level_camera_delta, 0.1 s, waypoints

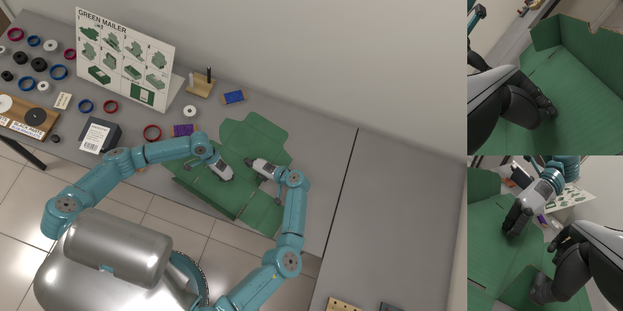R 149 1321 452, -23 95 19, -74 -30 60, 26, tips 16 19 106, 16 77 108, 6 43 75. L 31 1366 433, 1 100 0, -86 1 51, 0, tips 10 -45 120, 20 -41 122, 2 -48 122. Base. Camera 1381, 5 93 36, 100 -5 0

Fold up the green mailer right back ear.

R481521514497500497502t501497501i500500500m500500500 L498510502500500502501t507469481i499517489m503509495 B500500499
